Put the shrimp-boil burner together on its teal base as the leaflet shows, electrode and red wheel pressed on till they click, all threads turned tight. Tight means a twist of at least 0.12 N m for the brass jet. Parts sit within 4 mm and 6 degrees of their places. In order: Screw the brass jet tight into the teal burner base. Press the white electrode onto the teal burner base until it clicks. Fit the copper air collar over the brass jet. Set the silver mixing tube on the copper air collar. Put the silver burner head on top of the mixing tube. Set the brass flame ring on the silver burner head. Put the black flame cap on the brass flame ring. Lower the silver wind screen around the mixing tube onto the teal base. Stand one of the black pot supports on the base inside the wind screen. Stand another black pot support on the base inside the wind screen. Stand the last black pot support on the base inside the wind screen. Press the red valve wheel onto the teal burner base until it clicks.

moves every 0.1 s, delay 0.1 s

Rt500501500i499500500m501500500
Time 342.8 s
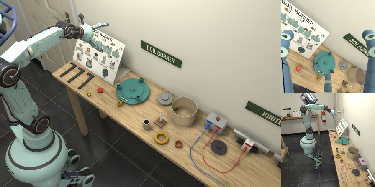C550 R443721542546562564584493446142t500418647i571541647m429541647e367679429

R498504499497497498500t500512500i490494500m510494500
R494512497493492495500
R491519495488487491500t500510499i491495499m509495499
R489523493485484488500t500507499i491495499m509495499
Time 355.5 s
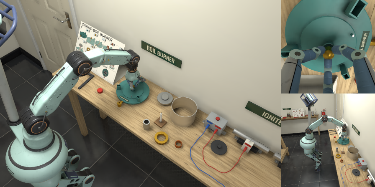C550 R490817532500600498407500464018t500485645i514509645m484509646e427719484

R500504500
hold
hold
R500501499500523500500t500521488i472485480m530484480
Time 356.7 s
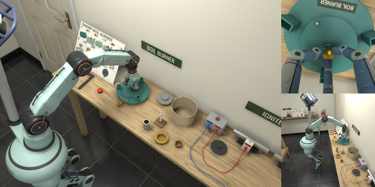C550 R489818532500600498465502594017t500485645i514510645m484509646e427719484

R499501500500554500500
R499501500500555499500
R500500500500555499500
R500500500500556500500
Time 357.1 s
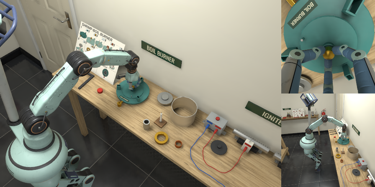C550 R489818532500600498544502590017t500485645i514510645m485509646e427719484

R500501500500556500500
R500501500500556499500
R500500501500555499500
R500500501501555499500
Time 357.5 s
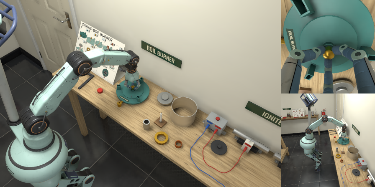C550 R489818532500600498596501528017t500485645i514509645m485509646e427719484

R500501500501555499500
R500500500500555500500
R501500500500555500500
R501501500500555500500
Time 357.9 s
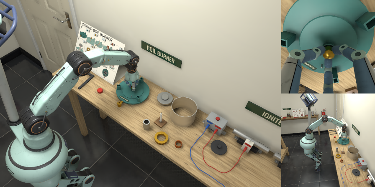C550 R489818532500600498585499448017t500485645i514509645m485509646e427719484

R501500500500555499500
R501500500500555499500
R501500500500555499500
R501500500500556499500
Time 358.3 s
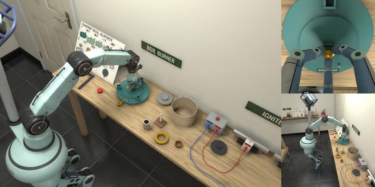C550 R490818533500600498520498402017t500485645i514509645m485509646e427720485

R501500499501555499500
R501500499501554500500i471483478
R501500499500551500500
R501500499500533500500
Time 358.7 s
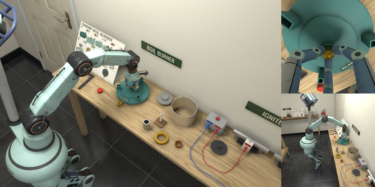C550 R490818532500600498443498418017t500485645i514509645m485509646e427720484

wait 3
Rt500511494i484491491m516490491
Rt500499500i499500500m501500500
Rt500498500i502501500m498501500
R501501500t500497500i503502500m497502500
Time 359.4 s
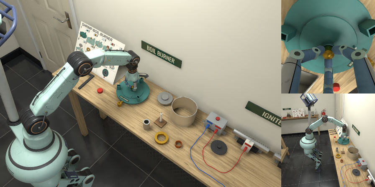C550 R490818532500600499435499424020t500483646i515509646m484510646e427720484

hold
hold
Rt500499500
hold
R499500500500489500500
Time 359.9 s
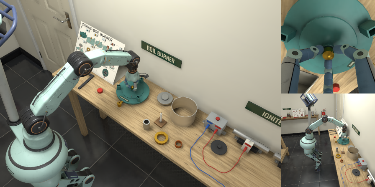C550 R490819532500600498435499424026t500480646i518511646m481511646e428720484

R499500501500468500500
R499500501500453500500t500499500i501500500
R500500500499449500500t500498500i502500500m499500500
R500500500499447500500t500497501
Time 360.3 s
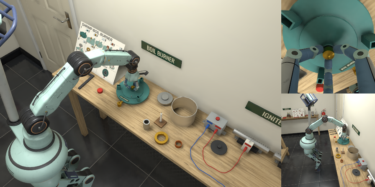C550 R490819532500600498480498402027t500480646i518511646m481511646e427720485

R499500500500447501500i502501501
R499500500500447501500
R499500500500448501500
R499500500500447501500
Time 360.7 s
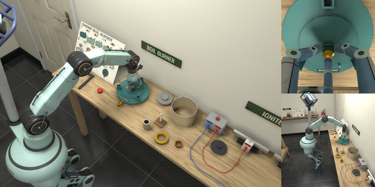C550 R490819532500600498555499417030t500477647i520512647m480512646e427720485

R500500500500448500500
R500500499500448500500
R499500499500448501500
R500500499499447501500
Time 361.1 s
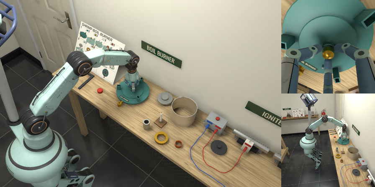C550 R489818532500600499598500481030t500477647i520512647m480512646e427719484

R500500500500448500500
R500501500500448500500
R500500499500448501500
R500500499499447501500
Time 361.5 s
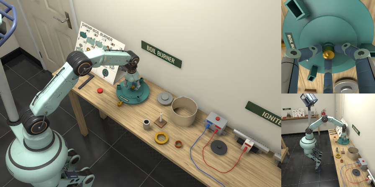C550 R489819532500600499583501555030t500477647i520512647m480512646e427719484

R501500500499447500500
R501500500500448500500
R500500500500448501500
R500500500500448501500
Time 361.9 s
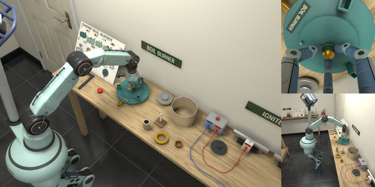C550 R490819532500600498519502598030t500477647i520512647m480512646e427719484

R500500500500449500500
R500500500500448500500
R500500500499447500500
R501500500499448500500
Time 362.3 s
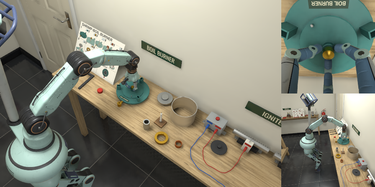C550 R489819532500600499444501583030t500477647i520512647m480512646e427719484

R500500501500448501500
R500500500500448501500
R500500500500448500500
R500500500500448500500
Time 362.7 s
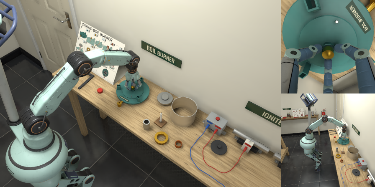C550 R490819532500600498402500519030t500477647i520512647m480512646e427720484

R500500500500448500500
R500500500500459500500
R500500500500480500500
hold
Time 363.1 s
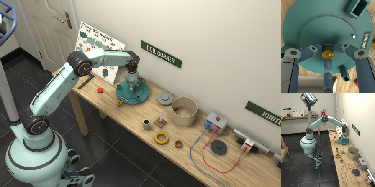C550 R490819532500600499410499455030t500477647i520512647m480512646e427719484

hold
Rt500505500i495497500m503498500
hold
Rt500505500i495497500m504498500
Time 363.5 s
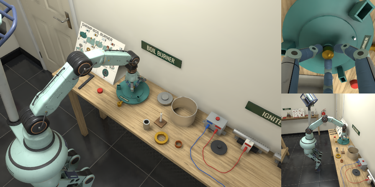C550 R490819532500600499411499455024t500481647i517510647m482510646e427719484

Ri495497500m504498500
Ri498499499m501499500
Rt500511495i487492493m512493494
Rt500520489i476486483m523487485
Rm523487485
R499500500500503500500t500517491i479488486m521487487
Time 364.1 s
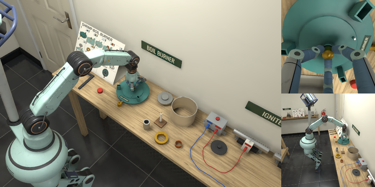C550 R490819532500600499411499455018t500483646i514508646m484510646e427720484

R499499500500522500500
R499499501500541500500t500518491i477489486m522486486
R500499500500550500500t500520489i474488483m524484483
R500499500500552500500t500522487i471486480m527483480
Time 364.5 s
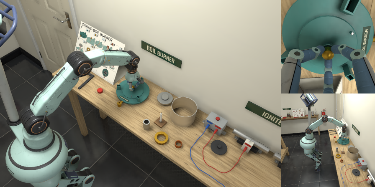C550 R490819532500600498400500494018t500483646i515507646m485510646e427720484

R500499501500552499500t500523486i470485478m528482478
R500499501500553499500
R500499501500552500500m527481479
R500499500500553500500
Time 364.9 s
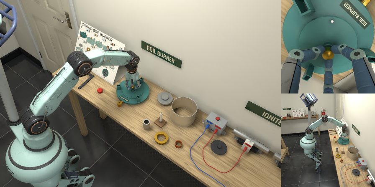C550 R489819532500600498425501567018t500484646i515507646m485510646e427720484

R500499500500552499500
R500499500500553499500i469487479
R501499500501552499500
R501499500501552499500
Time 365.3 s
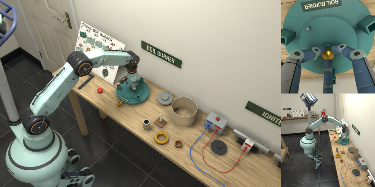C550 R489819532500600498494502600017t500484646i515507646m484509646e427720484

R501499500500553500500
R501499500500553500500
R501499500500552499500
R501499500500553499500
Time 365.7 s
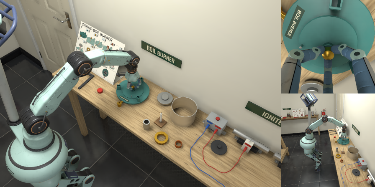C550 R489819532500600498567502574018t500484646i515507646m484509646e427720484

R501499499500552499500
R501499499500553499500
R501499499500552500500i469488478
R501499499501553500500
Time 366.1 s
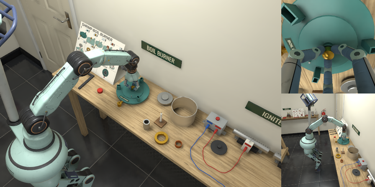C550 R489819532500600498600500505018t500484645i515507646m484509646e427720485

R501499499500552499500
R500499498500552499500
R500499498500553499500
R500499498500553500500
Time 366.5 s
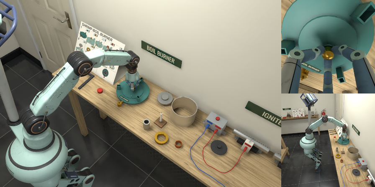C550 R490819532500600499575499433018t500484646i513509646m484508646e427720484

R500499499500553500500
R500499499500552499500i472484479m528483479
R499499499500553499500
R499499499500553500500
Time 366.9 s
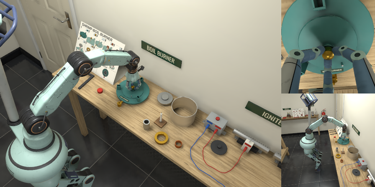C550 R490819532500600498505498400017t500484646i512510646m484508646e427720484

R499499499500551500500i472483479
R499499499500548500500
R499499500500531500500
R499499500500511500500
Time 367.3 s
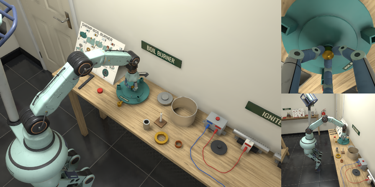C550 R490819532500600498438498422017t500484646i513510646m485509646e427720484

Rt500523487i473482479m529484478
hold
Rt500518491i479486486m522487485
Rt500506497i492495496m508495496
Rt500499500i500501500m499500500
Rt500497500i502502500m497501500
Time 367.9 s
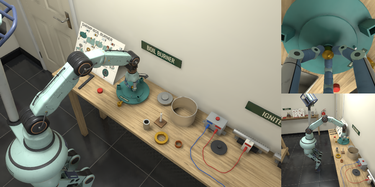C550 R490819532500600498434499424020t500482646i514510646m484510646e427720484

Rt500497500i502502500m496501500
R500500500t500498499
Rm499500500
Rt500499500i502501500
R500500500500496500500t500499501i503500500m499500501
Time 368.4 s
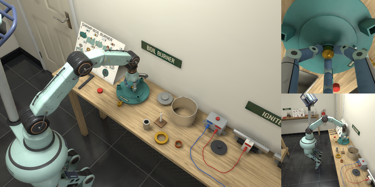C550 R489819532500600498435498424026t500479646i516512646m481511646e427720484

R500500500500478500500t500499501i503500500m499501501
R500500500500459500500t500499500
R500500500500449500500t500499500
R500500500500448500500i501500500
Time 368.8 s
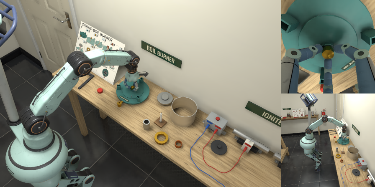C550 R490819532500600498470498404029t500477646i519512646m480511647e427720484

R500500500499447501500
R500500500499447501500
R500500500500447501500
R500500500500448500500
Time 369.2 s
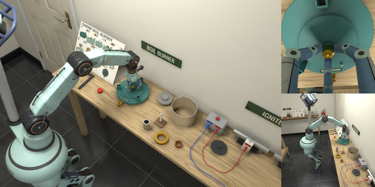C550 R489819532500600498548498412030t500477646i520512646m480511647e427720485

R500500499500448500500
R500500500500447501500
R500500500500448501500
R500500500500448501500
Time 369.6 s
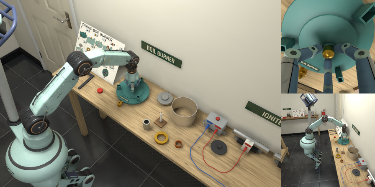C550 R489819532500600498596500471030t500477646i520512646m480511647e427720484

R500500500500447500500
R500500500500448500500
R500500500499449501500
R501500500499448501500
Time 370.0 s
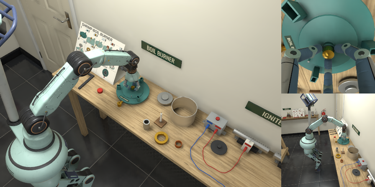C550 R489819532500600499588501548030t500477646i520512646m480511647e427720484

R500500500500448500500
R500500500500448500500
R500500500500447501500
R500500500500448501500
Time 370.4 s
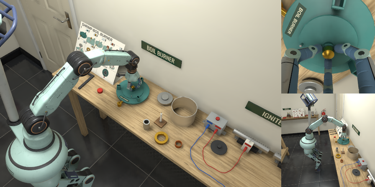C550 R490819532500600498528502596030t500477646i520512646m480511647e427720484

R500500500500448500500
R500500500499447500500
R500500500499447500500
R500500500500447501500
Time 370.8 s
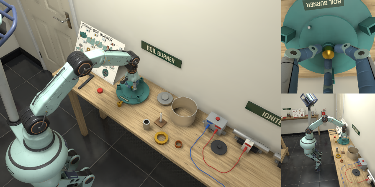C550 R490819532500600498452502588030t500477646i520512646m480511647e427720484

R500500500500448501500
R500500500500448500500
R500500500500448500500
R500500500500448500500
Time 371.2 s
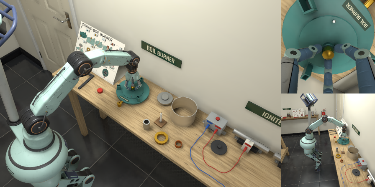C550 R490819532500600498404500528030t500477646i520512646m480511647e427720484

R500500500500447501500
R500500500499452501500
R500500500500470500500
R500500500500489500500
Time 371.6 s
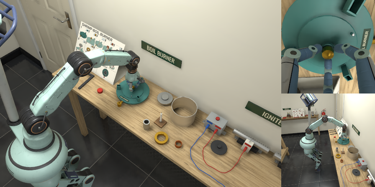C550 R490819532499600498410499457030t500477646i520512646m480511647e427720484

hold
hold
Rt500504500i496498500m504497500
hold
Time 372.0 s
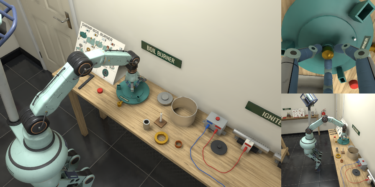C550 R490819532499600498412498453029t500478646i519512646m481511647e427720485

Rt500505500i496497500m505497500
Rt500504500i496497500m502499500
Rt500499500i496497500m500500499
Rt500504498i495497498m507496497
Rt500514493i484491490m519489489
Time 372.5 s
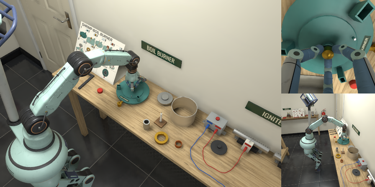C550 R490819532499600498412499453021t500481647i515509647m483510647e427720484

Rt500519490i479488485m524486485
R500500500500504500500t500518491
R500499500500522499500i480489487
R500499500500541499500m522487486
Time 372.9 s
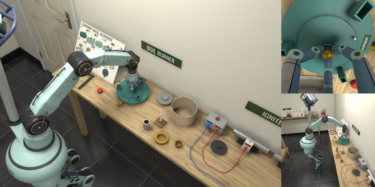C550 R490819532500600498406499467018t500483646i514508646m485509646e427720485

R500499500501550499500
R500499500501552499500t500518491i478488486m523486485
R500499500500553500500t500520489i476486483m526484482
R500499500500553500500t500523487i473485480m528482479
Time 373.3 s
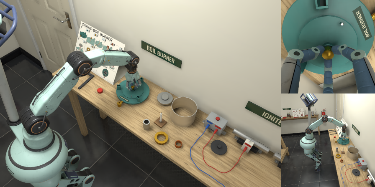C550 R489819532500600498409501541018t500483646i514508646m485509646e427720484

R500499500500553500500i472484479m530482478
R500499500500553499500
R501499500500552499500
R500499500500553500500
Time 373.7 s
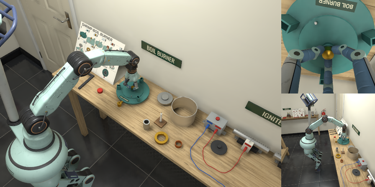C550 R489819532500600498465502594017t500483646i514508646m486509646e427720485

R500499499500552500500
R500499499500553499500
R500499499500552499500
R500499499501552500500
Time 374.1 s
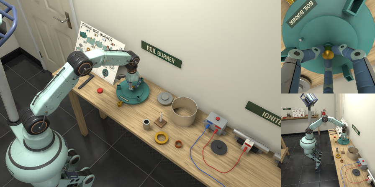C550 R489819532500600498541502591017t500483646i514508646m486509646e427720485

R500499499501553500500
R500499499500553499500
R500499499500554499500m528481478
R500499499500553500500
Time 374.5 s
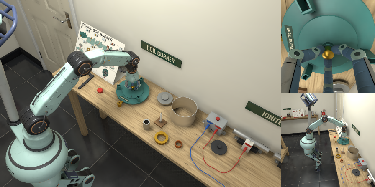C550 R490819532500600498594500535017t500483646i514508646m486509646e427720484

R500499499500553500500
R500499499500553499500
R500499499500553499500
R500499499500553500500
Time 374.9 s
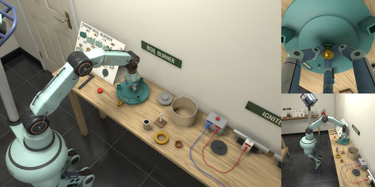C550 R490819532500600498591499458017t500483646i514508646m486508646e427720485

R500499499501553500500
R500499499500553499500
R499499500500551499500
R499499500500551499500
